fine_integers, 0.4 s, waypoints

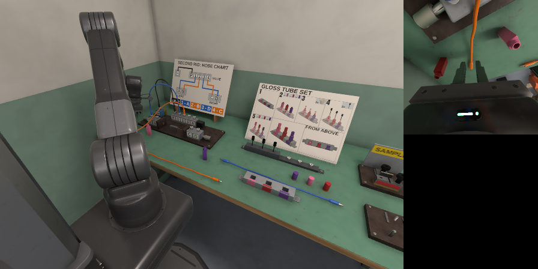R 454 448 62, -21 8 -97, -38 -93 0, 22. Base. Camera -140 -344 562, 72 43 -54, 50 -87 -2
45383,44774,6221,-30219,5881,3448,2159,0,0,0

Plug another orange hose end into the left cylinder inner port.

41747,46291,2318,-29202,7134,5443,2159,3,-4,-4
